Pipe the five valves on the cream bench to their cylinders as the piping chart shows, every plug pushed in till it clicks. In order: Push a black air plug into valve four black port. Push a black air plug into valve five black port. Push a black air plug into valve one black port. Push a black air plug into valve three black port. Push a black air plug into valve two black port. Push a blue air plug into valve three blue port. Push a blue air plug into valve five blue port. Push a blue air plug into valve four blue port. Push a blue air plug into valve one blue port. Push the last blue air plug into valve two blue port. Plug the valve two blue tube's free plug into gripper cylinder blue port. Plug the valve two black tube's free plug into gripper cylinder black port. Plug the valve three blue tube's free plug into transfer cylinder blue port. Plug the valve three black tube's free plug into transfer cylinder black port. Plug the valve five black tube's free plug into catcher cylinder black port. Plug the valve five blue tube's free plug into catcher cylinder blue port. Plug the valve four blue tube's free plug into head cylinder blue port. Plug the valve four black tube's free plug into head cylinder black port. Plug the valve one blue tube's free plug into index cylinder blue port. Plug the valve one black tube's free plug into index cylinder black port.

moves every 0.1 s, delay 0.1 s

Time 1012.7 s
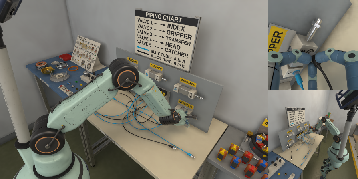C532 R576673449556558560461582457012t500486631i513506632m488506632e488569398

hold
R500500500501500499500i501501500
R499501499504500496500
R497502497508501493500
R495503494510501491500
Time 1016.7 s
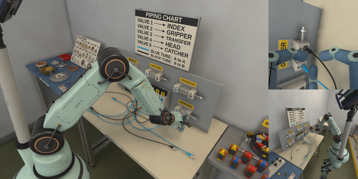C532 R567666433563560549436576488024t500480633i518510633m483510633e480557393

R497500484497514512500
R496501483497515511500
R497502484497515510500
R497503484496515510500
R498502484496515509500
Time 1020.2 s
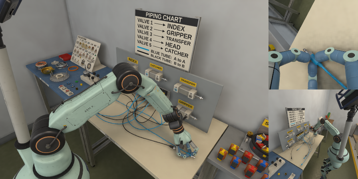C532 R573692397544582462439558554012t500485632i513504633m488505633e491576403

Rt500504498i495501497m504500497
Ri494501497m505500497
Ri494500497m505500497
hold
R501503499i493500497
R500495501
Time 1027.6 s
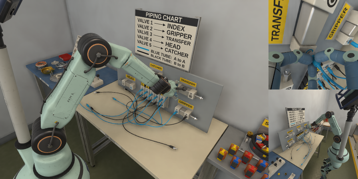C532 R558635466550558564448579468008t500490630i512504632m488505632e464545397

R501500501t500495500i504503500m496502500
Ri503502500m497502500
Rt500497501i502502500m498502500
Rt500498502i501502500m499502500
Rt500498502i500502500
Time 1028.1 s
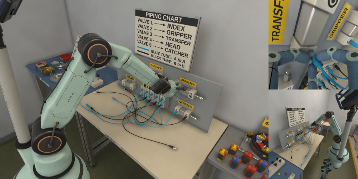C532 R559635466550558564448579468018t500484630i516507632m484507632e464545398

R499501500502500498500t500498501m500502500
R498501499505501495500t500498501
R496502497508501491500
R494502494510501488500
R493503492511502487500i500501500
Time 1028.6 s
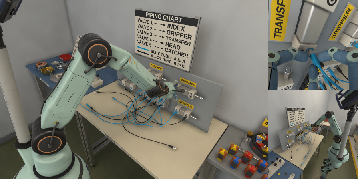C532 R557635466555548568455586476021t500482632i516509632m484509632e464545397

R493503492511502487500t500504500i497499500m503498500
R496502495508502491500t500505500i496498500m504498500
Rt500505500m504498500
R501501501501500499500t500504500i496498500m504498500
Rt500504500i496498500m504498500
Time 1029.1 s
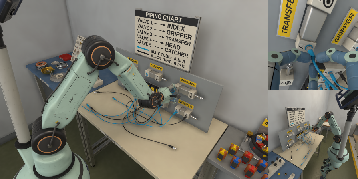C532 R555635463563529572469594489012t500487632i513507632m488507632e466547398

R501500501t500504500i496498500m504497500
R502500502t500499500i496498500m504497500
R504501505i498499500m499500500
R506501507t500506497i493496495m507496495
R509500509t500505498i496498497m505498497
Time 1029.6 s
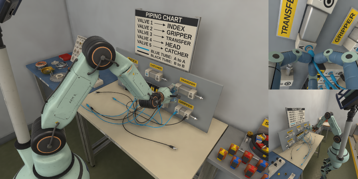C532 R556636463563529572469594489006t500488633i509505632m490505632e467548399

R510499511
R511500511
R508501509
R505502506
R501502502
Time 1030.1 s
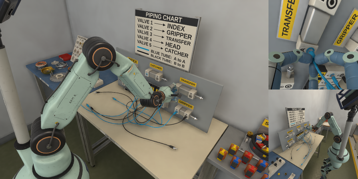C532 R557635465563529572469594489007t500489632i510506630m490506631e468549399

R500502501
hold
hold
R500501501
R499500499t500502498i498499499m503498499
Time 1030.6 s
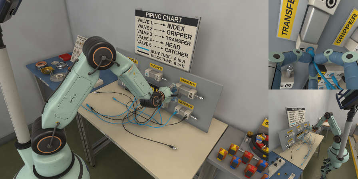C532 R557635464563529572469594489006t500488633i509505631m491505632e467548399

R498500498t500497499i503502500m497502500
R497499497t500492500i507505501m492504501
R495492495500501501500t500492501i508505501m492505501
R494486493500502504500t500494500
R491487487499504509500t500498499m497502500
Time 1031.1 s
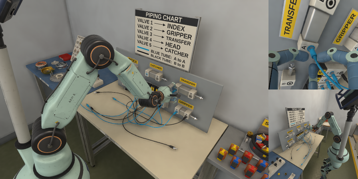C532 R555633463563530571467594490021t500481633i516509632m484509633e466547398

R489493481498506513500
R490501478498508515500
R492509479498510516500
R494515481497510516500
R496516483497510515500
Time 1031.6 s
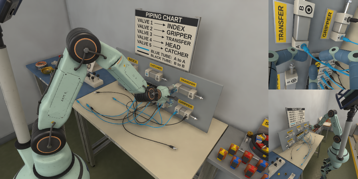C532 R550634452563548561444583493024t500480632i518510633m483510633e456539393

R496517483496511514500
R496518483496511514500
R496519483496512513500
R497519483495513512500
R496519483495513512500
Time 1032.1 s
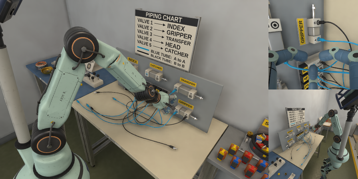C532 R548644442560567545425566502024t500480632i518510633m483510633e455538392

R496519483495514511500
R496519483494515509500
R495520483494515509500
R494520482493515508500
R495519482493515507500
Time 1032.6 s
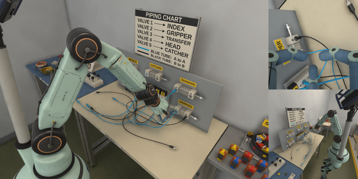C532 R545655432555581522416552518024t500480632i518510633m483510633e456540394

R496519483493516505500
R496520483492516504500
R496520483491516503500
R497522483491516502500
R499522484491515500500
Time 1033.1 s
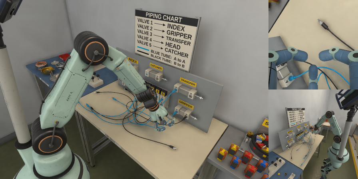C532 R543665421550586494420549535024t500480632i518510633m483510633e461544399

R500524485490515499500
R503526489491513499500
R506527492493510498500
R505517495496506498500
R501506498
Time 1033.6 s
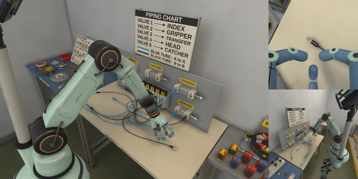C532 R544679414548582470431557545024t500480632i518510633m483510633e470554407

hold
hold
R506509495499496500500
R512518490499492500500
R514521489
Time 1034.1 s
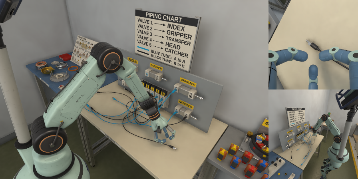C532 R546682412549582470430558542024t500480632i518510633m483510633e472557408

R512519491500498500500
R510515494500499500500
R507513496
R504511498
R501508500t500505500i495498500m504498500
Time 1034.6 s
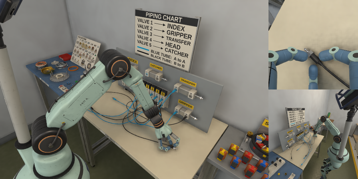C532 R552691409550582472428557539024t500480632i518510633m483510633e479563408

R500505500
R500506500t500505500i495499500m504498500
Rt500504500i495499500m505499500
Rt500503500i495500500
Rt500498501i495500501m505500501
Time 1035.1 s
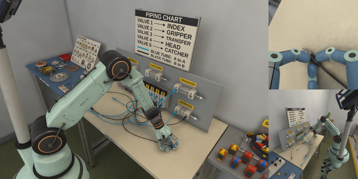C532 R552692409550582472428557539013t500486632i513505632m487506632e480565408

Rt500499500i499501500m501501500
Rt500501499i497500498m503500498
Rt500504498i495500497m504500497
hold
Ri495500497m505500497
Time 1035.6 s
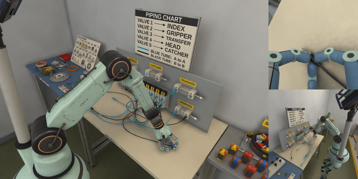C532 R552692409550582472428557539011t500486631i512504632m488505632e480565408

hold
R501503500i494499497m505499497
R500494500500500500500
R498483501501498500500
R497472503504492500500t500500501i494499496
R498466505506487500500m506499497
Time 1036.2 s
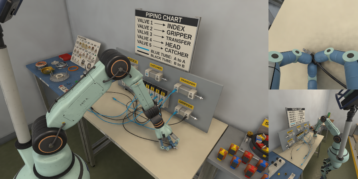C532 R551689409550582473427557539009t500488630i512504632m488505632e478562407

R501464507507485499500
R504464509508483499500
R505466511507483499500m506499496
R506466513507482498500
R507467515506482497500
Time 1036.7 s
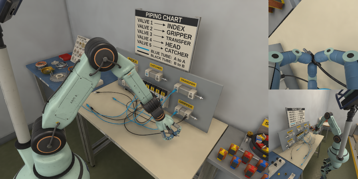C532 R552670414555583499419554524010t500488631i512504632m488505632e468548397

R508468515505482497500
R509468515505482497500i493500496
R509468514504481497500
R508468514503481496500m507499496
R508469514503482496500
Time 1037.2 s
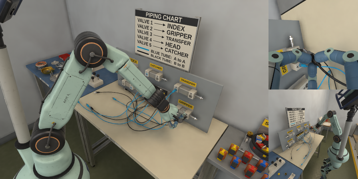C532 R557652423555579526418557501010t500488631i512505632m487505632e461542391

R509469515502482496500
R510470515501481496500
R511474516500481496500
R513479519500482496500t500499501
R517486521499482496500
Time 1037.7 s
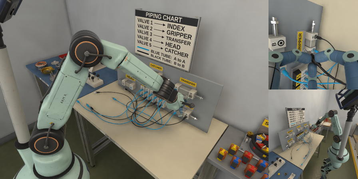C532 R561636432548575546427563475010t500488631i512505632m487505632e460540388

R519494521499482497500
R519502520499486498500
R517506516500491499500
R510504510
hold
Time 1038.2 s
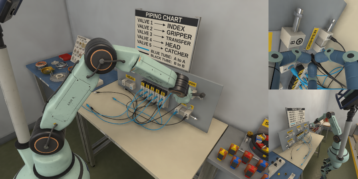C532 R570634443537574556439565455010t500487632i512505632m487505632e471548390

R500500500500500499500
hold
hold
Rm507500496
hold
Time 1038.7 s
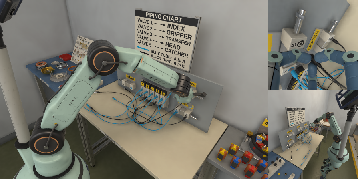C532 R571634444537573557440566454010t500487632i512505632m487505632e472549390

hold
Rm507499496
hold
hold
R503501503499500501500t500501500i492499495m508499495
R507503506499499502500i492498494m509498494
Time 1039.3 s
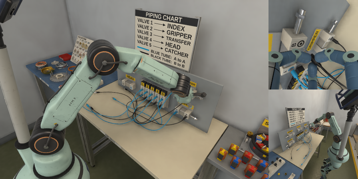C532 R571634444537573557440566454011t500487632i512505632m487506632e472549390

R507503507i491498494
R505501505t500501499
R504499504
R504499505500500499500
R504499505504501495500t500501500
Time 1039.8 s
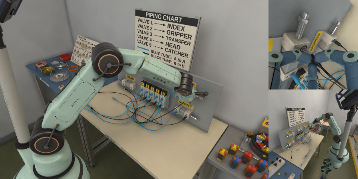C532 R574635447536574556440564453010t500487631i512505632m487505632e475552392

R503500505509502492500
R504499504511503490500
R505500504510503490500t500502498i493497495m507497496
R504500502506502493500
hold
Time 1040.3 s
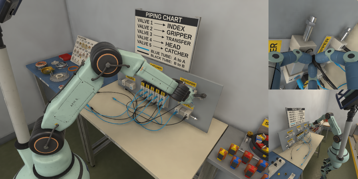C532 R576635449548560565448578466009t500489630i511506631m488506631e474551391

Ri493497496
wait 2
R500500500
hold
R501500501
R501500501
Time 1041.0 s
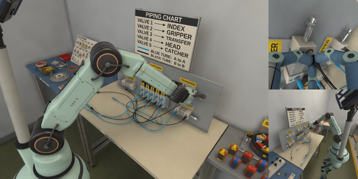C532 R576635449549558565449579467008t500490629i511505631m487505632e474551391

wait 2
Rt500499501i495498497m506499497
Rt500495502i499501499m502501499
R500500500t500492503i504503501m498504501
Ri504504501m496504501
Ri504504501m496504501
Ri502502501
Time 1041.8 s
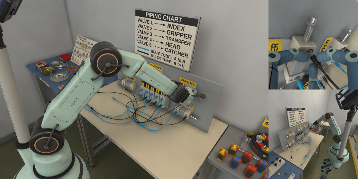C532 R576635449549558565449580467018t500483632i515508632m485508632e474551391

R500501500502500498500m499501500
R499501500505501495500
R496502497508502492500m501499500
R493503495510502489500
R493503493512503488500
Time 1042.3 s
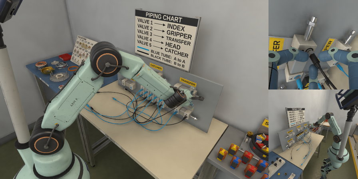C532 R575635448554548569456586475021t500482632i516510633m484510633e474551391

R493504493512503488500t500502501i498498500m502499500
R496503494508503491500t500505501i495497500m505497500
R499501498504501495500t500505500
Rt500505500i495497500m505497500
R501500502t500505500i495497500m505497500
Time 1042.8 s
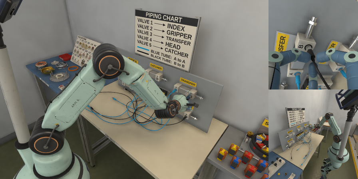C532 R573636446563529572469594489012t500486633i512507633m488507633e476552391

R502500502t500502500i495497500m505497500
R502501502t500499499i495497499m505497499
R504501504t500505496i493496495m507496495
R507500508t500505497i494497496m506497496
R509500510
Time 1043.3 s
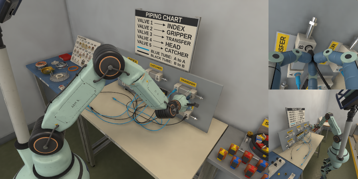C532 R573636446563529572469594489006t500488633i509505633m491505633e476553391

R511501511t500505498
R510501510
R509501510i494496497
R506502508
R502502504
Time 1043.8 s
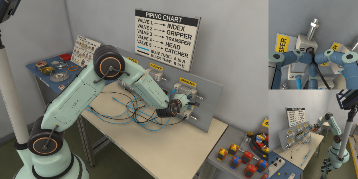C532 R575635447563529572469594489006t500489632i509506632m490506632e477554391

R501502502
hold
hold
R501501501
R499500499t500503498i496498497m504498497
R498500498t500498499i502501499m498502499
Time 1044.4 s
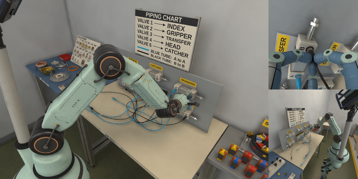C532 R574635447563529572469595489005t500488633i509505633m491505633e477553391

R497499497t500493500i507505500m493505500
R494491495500501501500t500492500i508505500m492505500
R490483495499502503500
R477483499497502507500
R464488504495501512500
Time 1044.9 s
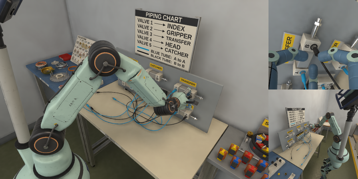C532 R571631445563531571466593489022t500480633i516509633m484509633e473549390

R457499512493501515500
R455510520491501517500
R455516525491500516500
R455517525491500514500
R455518525490501512500
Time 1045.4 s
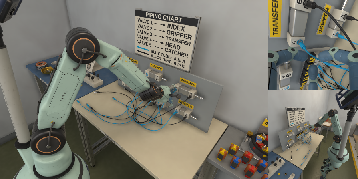C532 R547634454553557563442579478024t500480633i517510633m483510633e456539391

R455518525489501511500
R455518526489501509500
R457518527490500506500
R460519531491500504500
R463520536491500502500
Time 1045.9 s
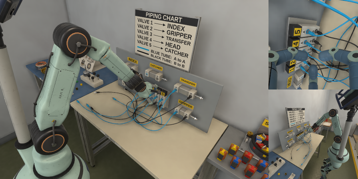C532 R523644467544575550431563465024t500480633i517510633m483510633e446536396

R467521540492500499500
R470521543493501497500
R472520545495502495500
R473518546497502494500
R474518545499501493500
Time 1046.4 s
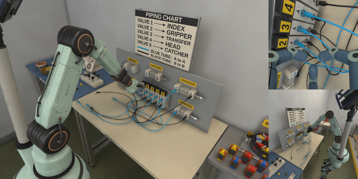C532 R506655489549578539433562459024t500480633i517510633m483510633e445542411

R474518544501501491500
R475518543503502490500
R476517542504502490500
R479515536505501492500
R483512527505501493500
